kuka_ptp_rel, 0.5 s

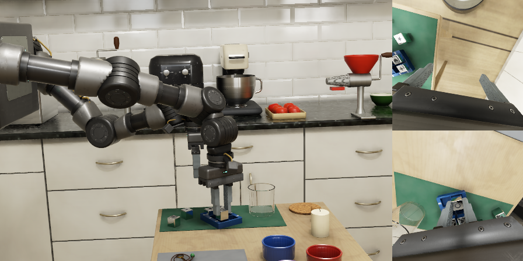R joints 82 -7 -136 23 -60 36 14, 678 -154 46, 0 0 -100, -87 -49 0, 24. L joints 41 -13 -11 70 -5 -113 21, 619 84 95, 0 0 -100, 0 100 0, 110. Torso joints 785. Camera 598 -1442 496, 2 98 -18, 100 -2 -4

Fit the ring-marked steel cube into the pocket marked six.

R: PTP_REL {A1 -1.78, A2 -1.12, A3 -4.22, A4 -2.17, A5 3.16, A6 3.08, A7 2.24}
R: GRIP(0.0)
